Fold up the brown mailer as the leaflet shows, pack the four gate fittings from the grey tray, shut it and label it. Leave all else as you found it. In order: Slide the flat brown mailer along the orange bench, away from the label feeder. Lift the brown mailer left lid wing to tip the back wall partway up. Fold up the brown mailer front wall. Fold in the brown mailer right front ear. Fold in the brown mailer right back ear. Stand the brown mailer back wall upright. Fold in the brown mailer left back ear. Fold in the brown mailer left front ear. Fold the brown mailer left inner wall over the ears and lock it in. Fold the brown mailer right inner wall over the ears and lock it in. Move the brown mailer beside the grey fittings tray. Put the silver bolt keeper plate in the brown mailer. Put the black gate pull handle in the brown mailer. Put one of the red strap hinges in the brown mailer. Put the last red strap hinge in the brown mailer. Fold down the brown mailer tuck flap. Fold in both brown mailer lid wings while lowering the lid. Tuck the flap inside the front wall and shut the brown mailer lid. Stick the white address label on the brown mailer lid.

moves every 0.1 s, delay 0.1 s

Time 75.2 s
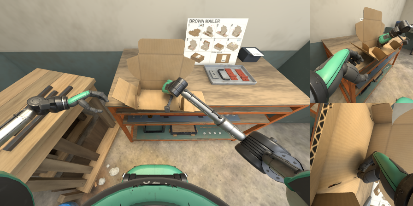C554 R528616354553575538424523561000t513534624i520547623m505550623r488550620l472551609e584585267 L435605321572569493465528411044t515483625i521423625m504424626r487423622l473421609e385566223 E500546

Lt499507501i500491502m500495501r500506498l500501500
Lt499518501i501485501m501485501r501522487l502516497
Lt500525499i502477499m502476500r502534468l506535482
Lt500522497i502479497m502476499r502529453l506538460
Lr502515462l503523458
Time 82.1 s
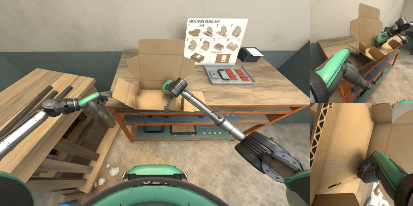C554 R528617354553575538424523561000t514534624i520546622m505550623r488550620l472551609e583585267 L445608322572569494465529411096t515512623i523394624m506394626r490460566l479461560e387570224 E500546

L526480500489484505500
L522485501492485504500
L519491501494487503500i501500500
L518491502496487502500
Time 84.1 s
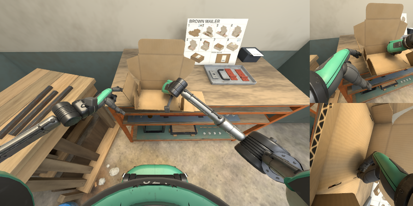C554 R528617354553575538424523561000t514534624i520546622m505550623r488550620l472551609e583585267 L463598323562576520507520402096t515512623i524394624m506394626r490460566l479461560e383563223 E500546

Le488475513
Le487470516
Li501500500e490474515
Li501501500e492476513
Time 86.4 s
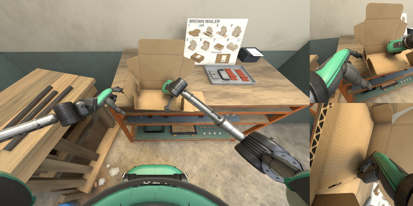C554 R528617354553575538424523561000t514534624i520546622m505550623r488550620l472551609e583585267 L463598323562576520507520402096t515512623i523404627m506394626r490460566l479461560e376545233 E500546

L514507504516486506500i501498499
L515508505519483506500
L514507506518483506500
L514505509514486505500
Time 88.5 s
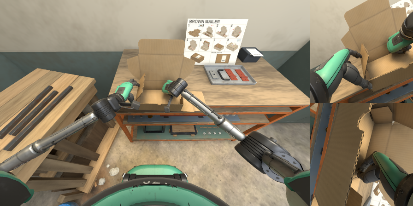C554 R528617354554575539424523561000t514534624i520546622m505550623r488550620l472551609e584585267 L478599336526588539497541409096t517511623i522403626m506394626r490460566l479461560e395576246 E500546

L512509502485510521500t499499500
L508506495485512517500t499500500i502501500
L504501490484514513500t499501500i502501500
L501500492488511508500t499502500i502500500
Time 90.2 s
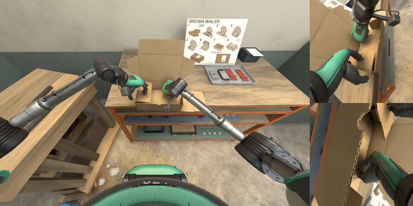C554 R528617354553575539424523561000t514534624i520546622m505550623r488550620l472551609e583585267 L478599335493600504418496443056t515487624i524418626m506412625r490460566l479461560e398563268 E500546

L494506511502530495500m500505500
L495506511502530494500t500501500i500501500m500501500
L495507511503529494500t500494499i500505499m500502499r500500499l500500499
L496507510503524494500t501487498i499509499m500506499r500500497l500500497
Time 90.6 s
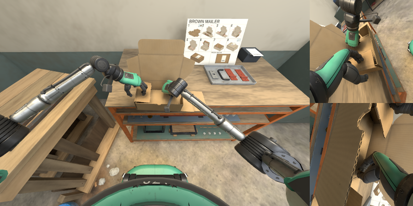C554 R528617354553575539424523561000t514534624i520546622m505550623r488550620l472551609e583585267 L477600338502600509402503481049t515484624i524419626m506421625r490460566l479461560e399563269 E500546

L497506507501513497500t501480496i499513498m500509498
Lt499505501i500503500m500500501r500500501l500500501
Ll500500502
L498505503
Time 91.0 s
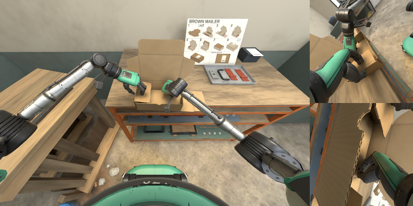C554 R528617354553575539424523561000t514534624i520546622m505550623r488550620l472551609e583585267 L476601340510599511401510503030t516470622i523424625m506427624r490460564l479461557e402564271 E500546

L499506503500500501500t500505500i501500501l500500501
L501510503
L502515502499501501500
L499519502
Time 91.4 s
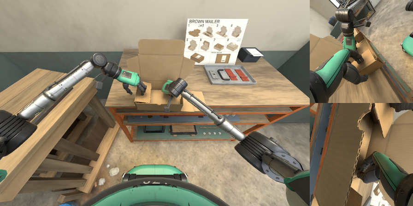C554 R528617354553575539424523561000t514534624i520546622m505550623r488550620l472551609e583585267 L476601340510599511401510504046t515484624i524422626m506423625r490460566l478461559e402564271 E500546

L496519502i501501500
L496515503
hold
hold
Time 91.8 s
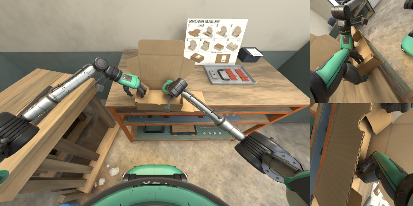C554 R528617354553575539424523561000t514534624i520546622m505550623r488550620l472551609e583585267 L475605340511599510401510505046t515483624i524422626m506422625r490460566l478461560e402565271 E500546

Li500502500
hold
L500508502499499504500t500495500i499501500
L502510503498499509500
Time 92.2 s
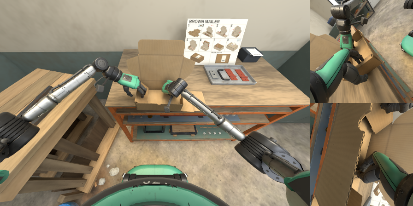C554 R528617354553575539424523561000t514534624i520546622m505550623r488550620l472551609e583585267 L475606340510599510401510505046t515483624i524422626m506422625r490460566l478461560e402565271 E500546

L504511503497498513500
L505511504496498515500t500497500i500501500
L504511503496498514500t500497500
L502509503497499511500t500497500
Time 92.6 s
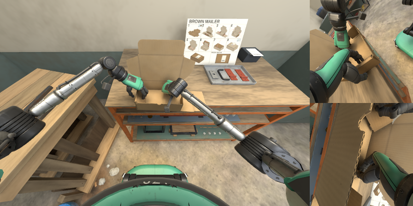C554 R528617354553575539424523561000t514534624i520546622m505550623r488550620l472551609e583585267 L477608340494600506400494504041t515478624i523422625m506422625r490460566l478461560e406564275 E500546

L501507503498499507500t500497500
Lt500497500
hold
Lt500497500
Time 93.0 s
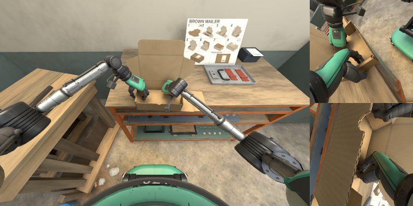C554 R528617354553575539424523561000t514534624i520546622m505550623r488550620l472551609e583585267 L477609340487599504401487503037t515474624i524422625m506422625r490460566l478461560e409563278 E500546

hold
Lt500498500
Lt500498500
Lt500498500
Lt500498500
L499503502t500498500
Lt500498500
L498503503t500498500
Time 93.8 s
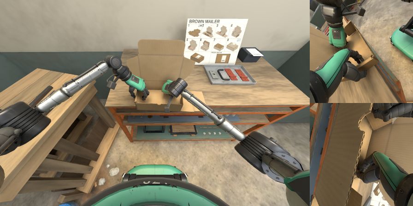C554 R528617354553575539424523561000t514534624i520546622m505550623r488550620l472551609e583585267 L477609340487599504401487503033t515470624i524422625m506422625r490460566l478461560e409563278 E500546

hold
Lt499498500
L499502502i500501500
hold
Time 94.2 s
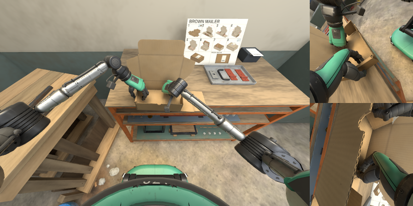C554 R528617354553575539424523561000t514534624i520546622m505550623r488550620l472551609e583585267 L476610340487599504401487503031t515468624i524422626m506422625r490460566l478461560e408563277 E500546

L499502503t500498500
L499502503i500501500
L499502503t500498500
L498502502
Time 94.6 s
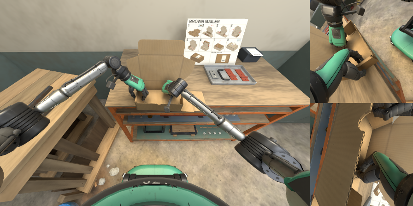C554 R528617354553575539424523561000t514534624i520546622m505550623r488550620l472551609e583585267 L476610340487599504401486503030t515466624i524421626m506421626r490460566l478461560e408563277 E500546

Lt500498501i500501500m500501500
hold
L499502503t500497500i500501500
Lt500495500
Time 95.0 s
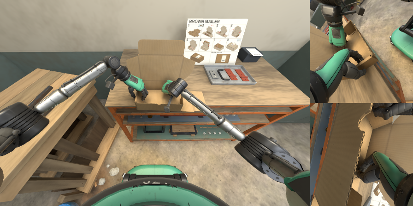C554 R528617354553575539424523561000t514534624i520546622m505550623r488550620l472551609e583585267 L476610340487599504401486503029t515464625i524420626m506421626r490460566l478461560e408563277 E500546

Li500501500
Lt500496500i500501500
Lt500496498i500502499m500503499
Lt501492497i500504499m500505499r500500499l500500499
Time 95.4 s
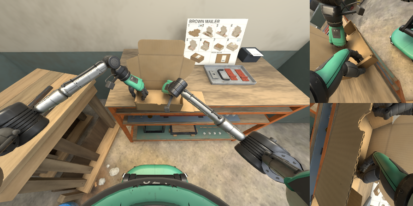C554 R528617354553575539424523561000t514534624i520546622m505550623r488550620l472551609e583585267 L475610340487599504401486503024t515459625i524420626m506420626r490460566l478461560e408563277 E500546

Li500505500r500500498l501500498
Lm500505499r500500498
Lt500493498m500505499r500500498
Lt500492497i499505499r500500498l500500499
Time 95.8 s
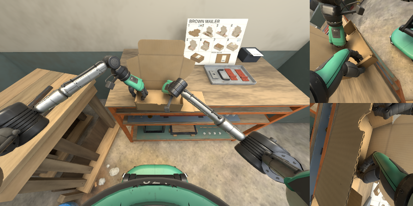C554 R528617354553575539424523561000t514534624i520545622m505550623r488550620l472551609e583585267 L475610340486599504401486503020t516457624i524422626m506422625r490460564l479461558e408563277 E500546

L500502502t501491497i499505499m500506499
Lt501491497i499506499l500499499
Lt501490496i500507499m500507498r500499499
Lt501489496l500500499
Lt501488495i499508499m500508498r500500499l500500499
Lt501487495m500508498
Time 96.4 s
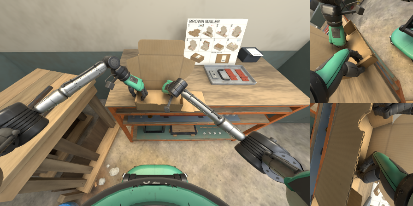C554 R528617354553575539424523561000t514534624i520545622m505550623r488550620l472551609e583585267 L475610340487599504401486503018t515455623i524422625m506423625r490459562l479460556e408563277 E500546

Lt502486494i499509499m500509498r500500499
Lt502485494l500500499
Lt502484493i499510499m499510498r500499499
Lt502483492
L500501503500500500500t502481492i499511498m499511497
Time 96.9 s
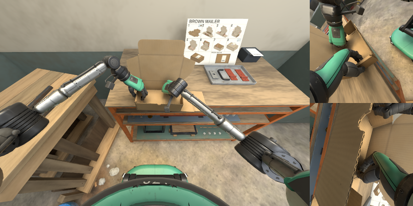C554 R528617354553575539424523561000t514534624i520545622m505550623r488550620l472551609e583585267 L475610340487599504401486503017t515455623i524423625m506423625r490459561l478460555e408563277 E500546

L499501503500500498500
L499501503500500496500t503480491i499512498m500512497r499500499l501499499
L499501503499500495500t503479490i499513498m500513497
L500501503499500495500
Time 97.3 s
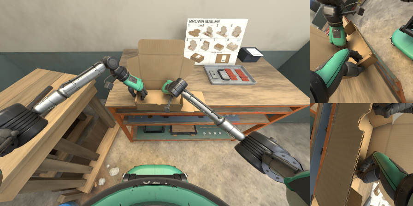C554 R528617354553575539424523561000t514534624i520546622m505550623r488550620l472551609e583585267 L475610340489599504401489503015t515454623i523423625m506424625r490458560l478460555e407563276 E500546

L500501503499500495500t503477489i499513498m500513496r500500499l500500499
L499501502500499495500t503476488i499514497m500514496
L499501502500499495500t503475487r500500499
L499501502499500495500
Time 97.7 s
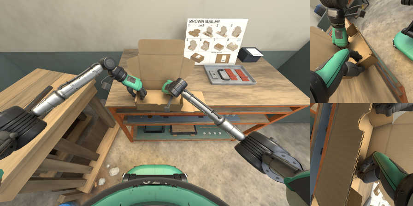C554 R528617354553575539424523561000t514534624i520546622m505550623r488550620l472551609e583585267 L475610340496600504400496503014t515454623i524425625m506425625r490458559l478459553e406564275 E500546

L499501502498500495500t503473486i499515497m499515495r500500499
L499501502499500495500t504472485r500500498e496499498
L499501502499500495500t504471484i498515496m499516494l500500499
L499501503499500495500t504470483i498515496
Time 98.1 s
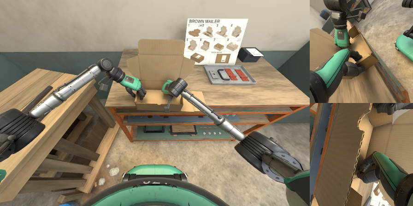C554 R528617354553575539424523561000t514534624i520546622m505550623r488550620l472551609e583585267 L475610340503600504400502503013t515454623i524426625m506426625r490457559l478459553e405565273 E500546

L499500503499499495500
L499500502499499496500t504468482i499516496m500516494
Lt504467481i499517496m500517494r500500498l501499499
Lt505466480
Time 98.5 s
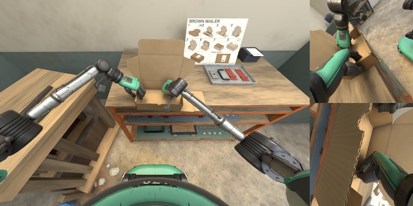C554 R528617354553575539424523561000t514534624i520546622m505550623r488550620l472551609e583585267 L474610340508600504400508503012t515453623i523426625m506427625r490457559l478459552e404565272 E500546

Lt505466479i498518495m499518493l500499499
Lt505465478
hold
Lt505464477i498518495m499518493
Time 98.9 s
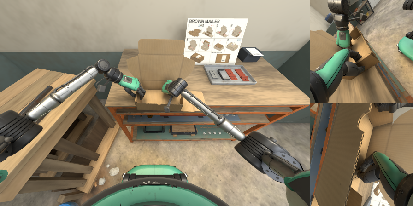C554 R528617354553575538424523561000t514534624i520546622m505550623r488550620l472551609e583585267 L474610340508600504400508503011t515453623i524427625m506427625r490456558l478458551e404565272 E500546

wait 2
L501499502t505467480i498517495m500517493r500500498
L501498502t503474486i499513497m500513495l500500499
L501496502t502482491i499508498m500508497
L501495502500500500500t501487494i500505499m500505498
